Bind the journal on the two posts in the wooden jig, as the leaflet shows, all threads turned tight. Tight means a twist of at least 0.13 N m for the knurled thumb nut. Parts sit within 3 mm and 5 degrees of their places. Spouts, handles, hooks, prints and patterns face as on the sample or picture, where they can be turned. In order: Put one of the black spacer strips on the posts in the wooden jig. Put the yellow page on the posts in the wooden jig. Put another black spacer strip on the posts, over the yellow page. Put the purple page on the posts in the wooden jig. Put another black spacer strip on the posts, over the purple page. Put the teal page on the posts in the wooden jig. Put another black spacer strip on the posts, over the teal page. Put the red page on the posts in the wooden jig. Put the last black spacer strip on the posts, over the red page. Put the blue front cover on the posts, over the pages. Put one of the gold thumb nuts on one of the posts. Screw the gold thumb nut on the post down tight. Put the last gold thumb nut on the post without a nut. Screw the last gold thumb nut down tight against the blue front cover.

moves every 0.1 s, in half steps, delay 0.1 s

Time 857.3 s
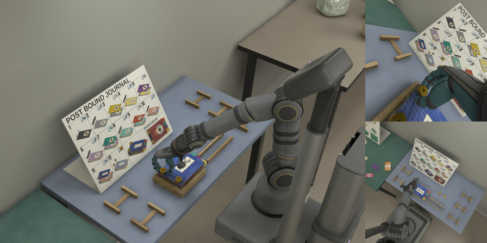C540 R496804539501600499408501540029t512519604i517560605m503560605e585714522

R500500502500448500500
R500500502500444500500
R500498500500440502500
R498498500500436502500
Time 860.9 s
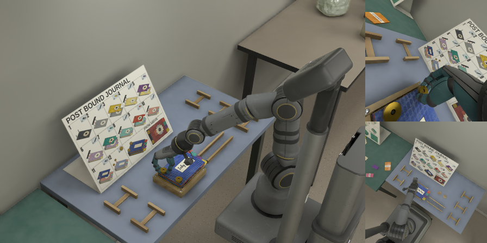C540 R496804539500600500403500523016t513525604i518554605m503554606e586714523

R498500502500564500500
R496500504502572500500
R496500506502580500500
R496500506502598500500
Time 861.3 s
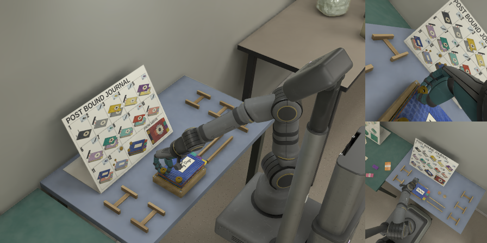C540 R495804539501600499418501558016t513525604i518553605m503553606e584714521

R498500506502614500500
R498500504502624500500
R498500504502626502500
R500500502502624500500
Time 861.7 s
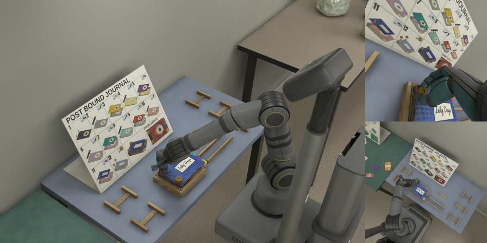C540 R495804540501600500473500596016t513524604i517553605m503553606e574716517

R500500502500614500500t501508498i500496499m501497499
R500500502500588500500t500502500i500499500m500499500
R500500502500558500500t500499500i500501500m500501500
R500498502500520500500t501498500i500501500
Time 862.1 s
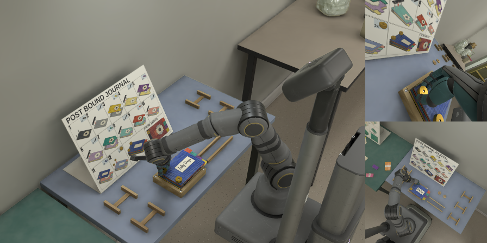C540 R495804540500600500536500593018t512523605i518553606m503554606e559722514

R500496502500486500500t501498500i500502500m500502500
R500496500500454500500t501497500i500502500m500502500
R500498500498440500500t500496500i500505500m500506499
R500504500498444500500t500497500
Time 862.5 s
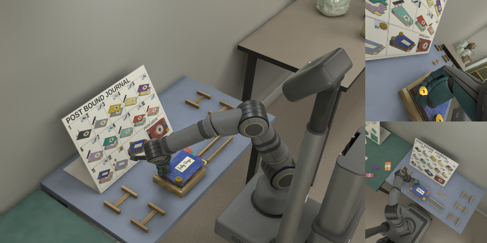C540 R495804540500600500531499595022t513521605i518555605m503556606e559722513

R500506500500460500500
R502506502500478500500
Ri500501500
R500500502m501500500
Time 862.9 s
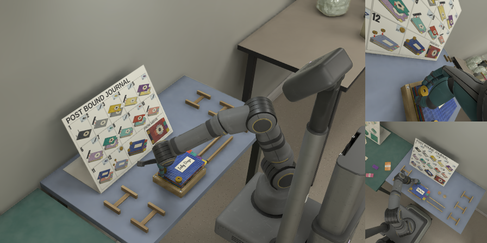C540 R495805540500600500504500600029t513518604i518559605m503561605e565719515

R500500502t500505500i500496500m501496500
Ri500495500m500495500
Rt500505500i500494500
Rt500505500i500494500m500495500
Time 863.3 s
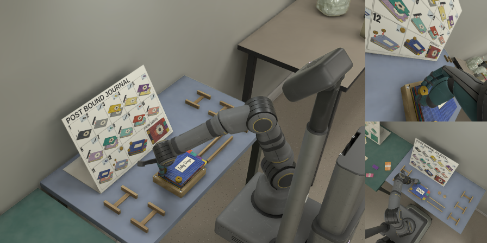C540 R495805540500600500503500600022t513522605i518556606m503557605e565719515

Rt500499500i500494500m500495500
Rt500499500i500499500m500495500
Rt500505499i500496499m500500499
Rt501512497i500494498m500500499
Rt501517495i499490496m500498498
Rt501515496i499490497m500496499
Rt501513496i499491497
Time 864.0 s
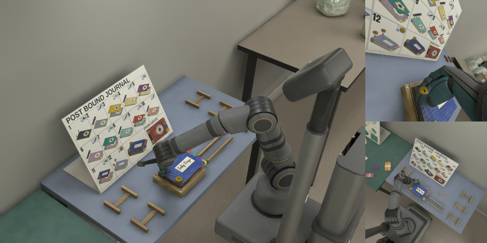C540 R495804540500600500503500600018t513524604i518553606m503555605e565719515

Rt501510498i500493498m501497499
hold
hold
R504502502500514500500t502512497i499492498m500496499
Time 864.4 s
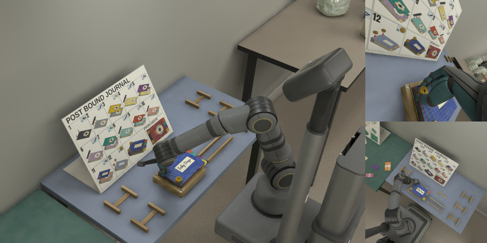C540 R495805540500600500503500600017t512524605i518553605m504554605e565719515

R506504502500530500500t502520493i499487496m500494498
R506504502500558500500t503525490i498484494m500492497
R504504502500580500500t504528488i498482492m500491496
R504504500500596500500t504530486i498480491m501490496e433540484
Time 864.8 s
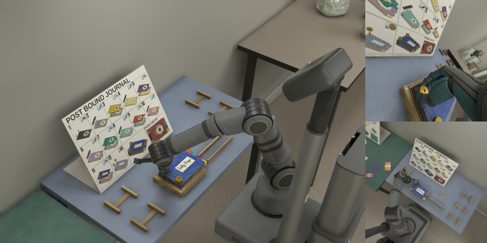C540 R495805540500600500525500597015t513525604i518552605m503554605e562721514

R504502500500602498500t504531485i499479491
R502502498500602498500m501490496
R502502498498598498500t502524490i499484494m500492497
R502502496498580500500t498508498i503493498m500498499
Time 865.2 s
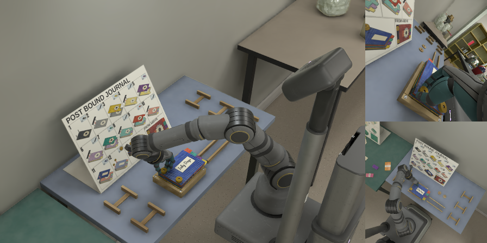C540 R495805540500600501576499565014t516526604i514553605m503553605e551728512

R502502496498558500500t497499500i504499500m500501500
R502498498500522500500t498498500i502500500m500501500
R500494498500488500500t499498500i500501500m500502500
R500494500500450500500i500502500m500503500
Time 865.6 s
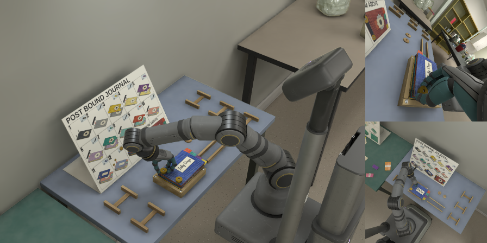C540 R496804540500600500592500540019t514523605i519554606m503555605e545732514

R502494500498422500500t499495500i500506500m500506500
R502496502500404500500t499496500i500506499
R502498502500396500500i499504499m501502500
R500498502500396500500t499499500
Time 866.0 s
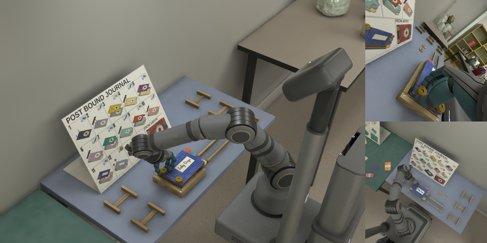C540 R496804540500600500564500577028t514519605i518560605m503560605e551727512

R500498502500400500500
R498502500500420500500
R496506502500444500500
R496506502500470500500m500501500
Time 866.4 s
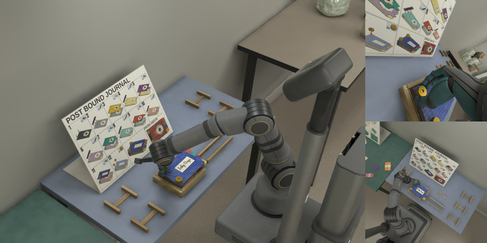C540 R495804540500600500513500599029t513519605i517560605m504560605e563720513

hold
hold
Rt500503500i500499500m500497500
Rt500506500i500496500m500495500
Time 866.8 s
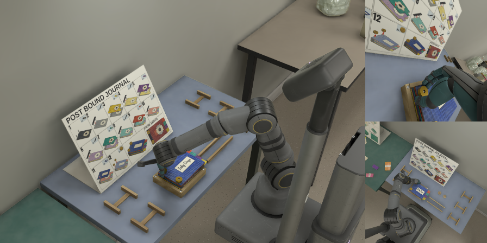C540 R495805540500600500503500600029t513519605i517560605m504560605e565719514

hold
Rt500505500m500495500
Rt500499499i500497500m500495500
Ri500497500m500495500
Rt500499500i500497501m500501500
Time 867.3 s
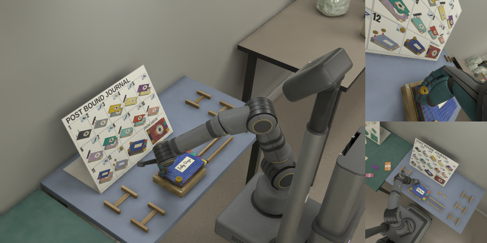C540 R495805540500600500504500600020t513522605i517555605m504554605e565719514

Ri500497500
Rt500499500i500496500
Ri500494500
Rt500507499i500497499m500498499
Rt501519495i500490496m500494498
Rt503529489i499483492m500490496
Rt502524491i499484493m500492497
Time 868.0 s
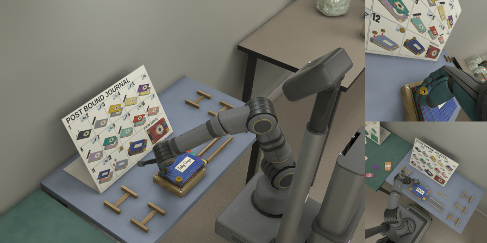C540 R495805540500600500504500600018t513522604i518552606m504554605e565719514

Rt501521492i499485494
Rt502524491i500483493m500491497
Rt502527488i500481491m500491496
Rt502526489i499482492
Rt501521492i497487495m501493497
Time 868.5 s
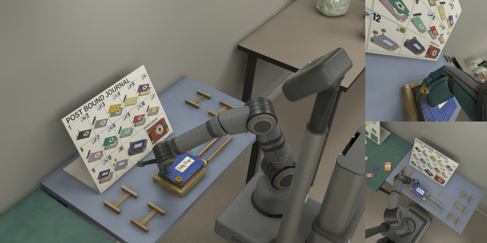C540 R495805540500600500504500600014t514525604i520550605m503553605e565719514

Ri496491496m501491496
R504500502500502500500t503524490i498486494m501489496
R506500502500514500500t504527488i498484493m501488495
R508502500500530500500t504529487i497483492m501487495
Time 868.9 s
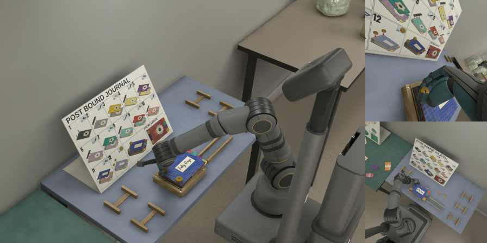C540 R495805540500600500504500600012t513526604i519549604m503554605e565719514

R508502500500556500500t504530486i497482492m502485494
R506502500500580500500
R504502502498596500500
R508504498498602500500
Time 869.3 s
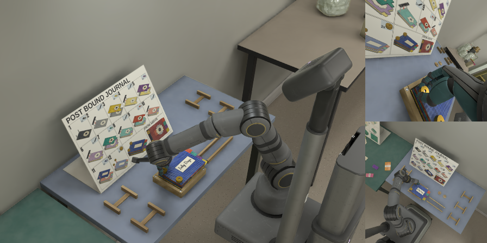C540 R495805540500600501532500595011t512527604i519547604m503555605e559722512

R510504496498602498500
R510504492500600498500t506523491i499488495m500487495
R508504490498582498500t503508498i500497499m500495499
R508504488498558500500t502500500i500502500m500500501
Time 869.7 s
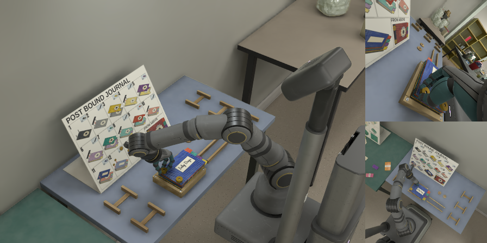C540 R494804541500600501580500560011t508527604i518545604m503555605e548730513

R506498490498522500500t502499500i500503500m501501500
R506494490498488500500t502499500i500503500m500502500
R506494490498450500500t502499500i499503500m500503500
R506496492500422500500t501494500i500508501m500505500
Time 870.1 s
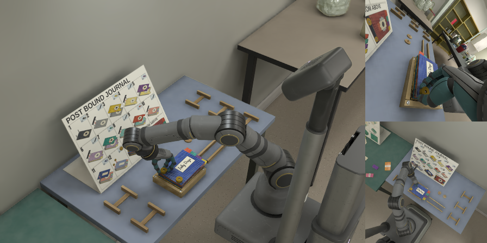C540 R495804541500600500591500542015t510525604i519548604m503557605e545732514

R506498494500404500500t501493500i499512501m500507500
R506498496500396498500t502495500i499513501m500507500
R504498498500396500500i498511500m500502500
R500500502500400500500i498503500m500498500
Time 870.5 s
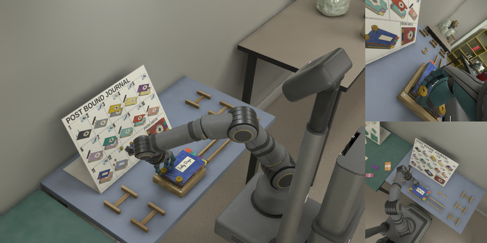C540 R495804540500600500557500582030t511519604i519559605m503563605e554725512

R498504500500420500500i499498500m500496500
R496506502500442500500
R496504502500468500500
hold
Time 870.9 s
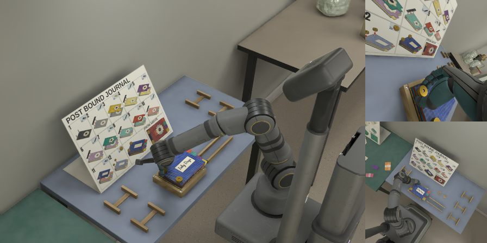C540 R495804540500600500513500599031t512518604i517562605m503561605e564720514

hold
Rt500502500i501498500m500497500
Rt500504500i501496500m500495500
Ri500496500m500495500
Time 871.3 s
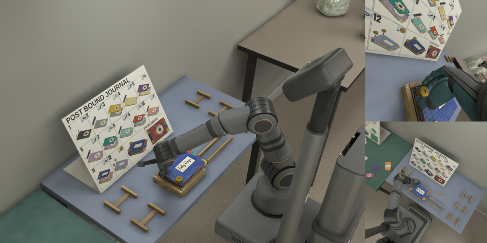C540 R495805540500600500503500600028t512519604i518559605m503559605e565719514

Rt500503500i500496500m500495500
Rt500503500i500495500m500495500
Rt500503500m500499499
Rt500499500i500495500m500500499
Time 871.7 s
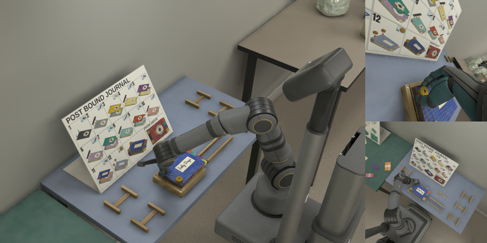C540 R495804540500600500504500600020t513522604i518554605m503555606e565719514

Rt500504499i500497499m500497499
R500500500t502517495i499489496m501492498
Rt502523492i499486494m501490497
hold
Rt502523491i499485494m500490496
Rt502525489i499484493m500488495
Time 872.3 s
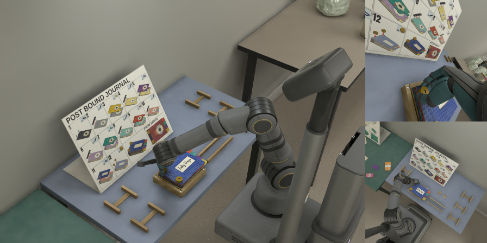C540 R495805540500600500504500600015t514525604i518552605m504554605e565719514

Rt502528487i499482492m501487494
hold
Rt501525489i497484494m501486495
R502500502498502500500t500522491i495489496m500487495
R504500502500516500500t501525489i496487494m500486494
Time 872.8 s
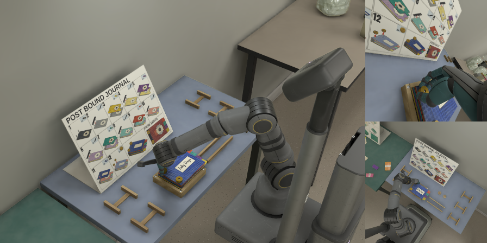C540 R495805540500600500504500600011t515527603i522547604m504554605e565719514

R510502500500534500500t502528487i498483492m501484493
R512504500500564500500
R510504500498588500500t503529486i497483492m501483493
R510504500498606498500m501483493
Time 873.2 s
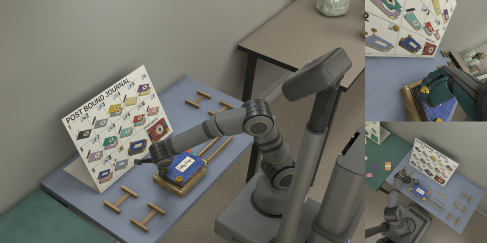C540 R495805540499600500521500598012t513527603i520548604m503554605e562721513

R508502498500610498500
R508502496500598498500t504530486i495487494
R506502494500578500500
R506504494498550500500
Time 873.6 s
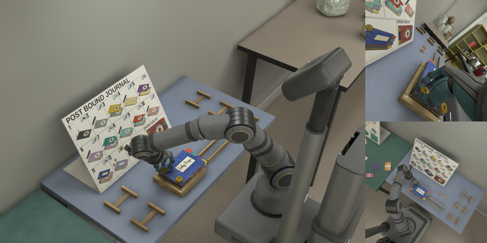C540 R495805541500600501569500572010t511527603i522545603m502554605e550728512

R506504492t507530485
hold
hold
hold
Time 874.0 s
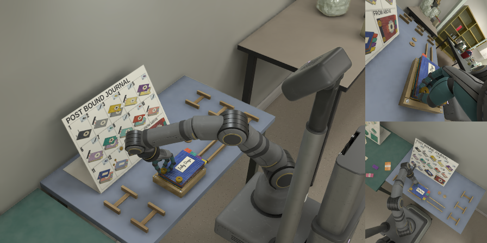C540 R495805541500600501586500550011t511526603i520546604m502554606e547731513

Rt503516495i498493497m501491497
Rt499500500i500499500m500499500
Rt500499500i500501500m500501500
Rt500499500i500501500m500502500
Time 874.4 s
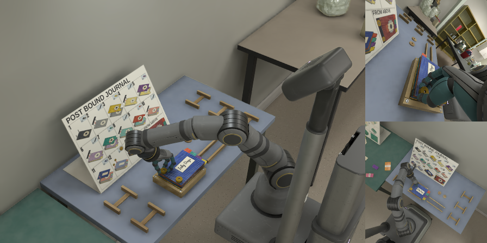C540 R495805541500600501587500550014t511524604i521547605m503554606e547731513

Rt500499499i499501499m500502500
Rt500498499i499502499m500503500
R506502494t501494500i500510500m500508500
Ri498512501m500508500
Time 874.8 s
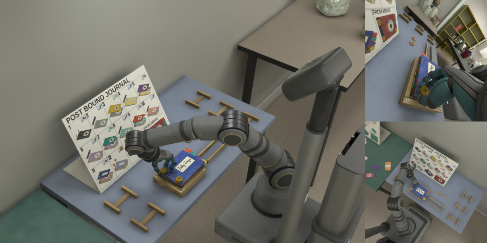C540 R495805540500600500587500550018t511523603i521550604m503556605e547731513

Rt501497501i497512501m500508500
Rt501499501i495509501m501505501
R502498502500492500500i496506500
R502494504500478500500i496505500
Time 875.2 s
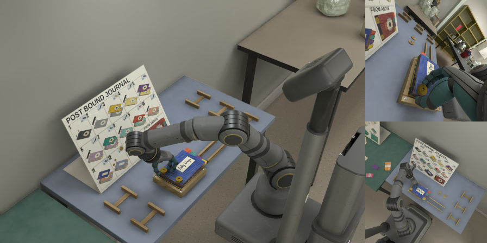C540 R496805539500600500587500550032t512518604i518562605m503564605e547731513

R502492504500450500500i498502500m501500500
R500492504500420500500i501497500m500498500
R502496502500394500500i502495500m500496500
R502498502500384500500m499496500
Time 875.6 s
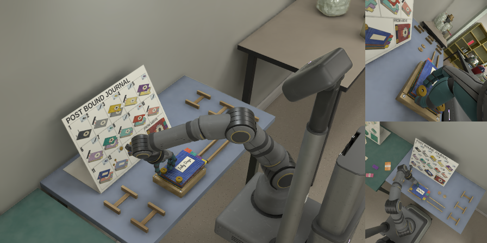C540 R496804540500600500565500576033t512518605i516564605m504564605e551727512

R500500502500394500500i501497500
R496504500500418500500
R494506502500448500500
R496504502500474500500
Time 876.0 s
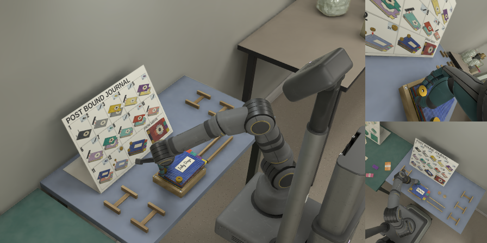C540 R496804540500600500511500599029t512518605i517560605m503561605e563720513

hold
hold
Rt500505500i500496500m500495500
R500500502
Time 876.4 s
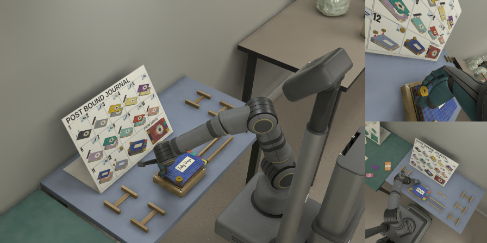C540 R495805540500600500503500600029t512518605i517560605m503560605e565719514

Rt500505500i500496500m500494500
Rt500505500i500496500m500494500
Rt500499500i500496500m500494500
Ri500496500m500499499
Rt500503499i501500500m500498499
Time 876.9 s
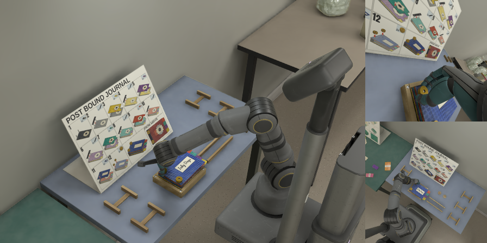C540 R495805540500600501504499600019t513523605i517555605m503554606e565719514

Rt501517496i500494498m501495498
Rt503528490i499486495m501491497
Rt504534484i499480491m501488494
Rt502526490i499484494m500489496
Rt501525490
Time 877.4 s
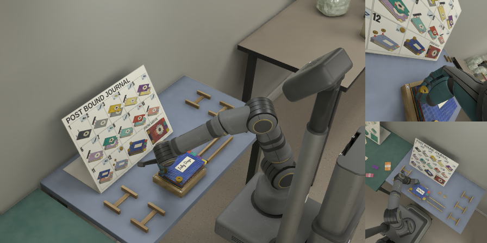C540 R495805540500600500504500600015t514525604i518553605m503553606e565719514

Rt500521492i497489496m501490496
Rt501523491i498487495
Rt501522491i499487495
Rt500522491
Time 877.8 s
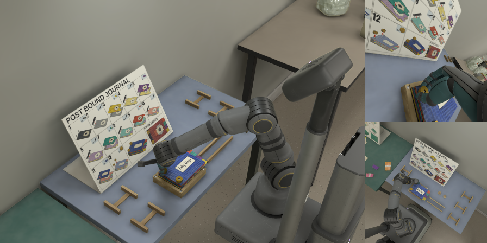C540 R495805540500600501504499600014t514526604i518552605m503553605e565719514

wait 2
R504500500498510500500t501527488i499484493m500489495
R506502500498524500500t501529486i499482492m500488494
R506502500500546500500t501530485i499481491m500487494
R506502500500566500500
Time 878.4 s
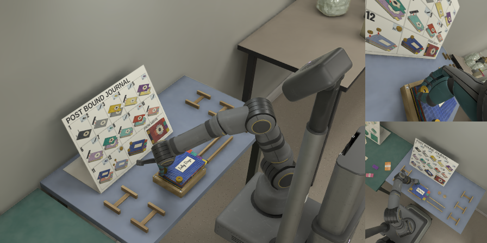C540 R495805540500600500512500599014t514526604i517552605m503553605e564720514

R506502500500578500500
R508502498500580498500t505530486i500482492
R508502496500570498500
R508502494498556498500
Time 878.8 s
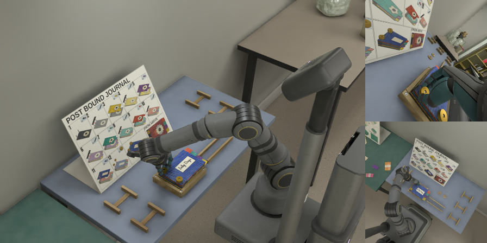C540 R495804541500600501553500585014t509526604i515551604m502554605e556724512

R508504494498536500500
hold
hold
hold
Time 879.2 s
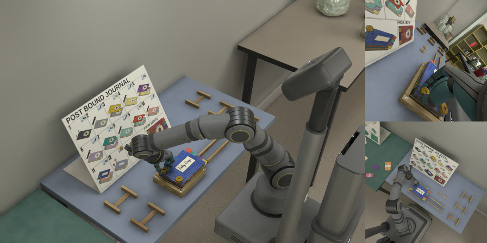C540 R495805541500600500569500573014t509525604i514551604m502553605e551727512

Rt506524491i502486495m501490497
Rt502509498i501496499m501497499
Rt500499500i499500500m500501500
Ri499501500
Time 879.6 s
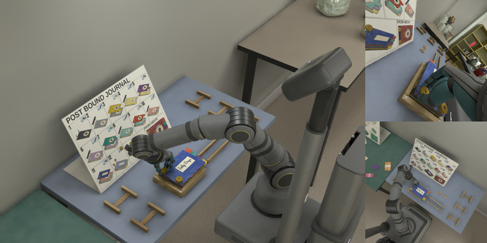C540 R495805541500600500569500572016t509524604i515552604m503554605e551727512

Rt500499500i499501500m499502500
Rt500498500i499502500m499502500
Rt500494500i499506500m500506500
Rt502494499i500508500m501506500
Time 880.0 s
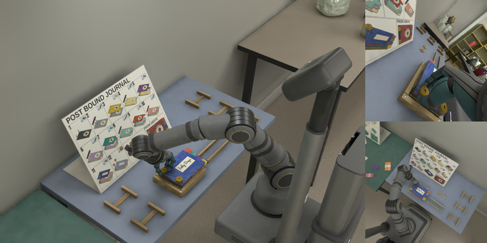C540 R495805540500600500569500572020t509523604i515554604m502556605e551727512

Rt503496500i501510501m501507501
Rt503499500i501509501m501505501
Rt502501501i502507501m501503501
R502496502500490500500i502506501
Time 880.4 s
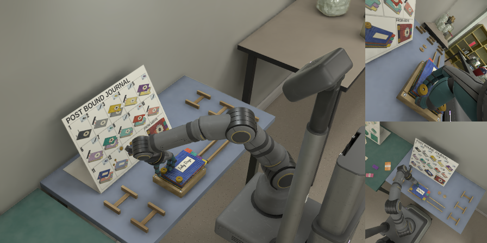C540 R496805539500600500569500572033t512517604i516563605m503562605e551727512

R502492502500476500500i503504500
R500492502500452500500i503502500
R500494502498432500500i501496500m500498500
R500498504498418500500i499493500m500497500
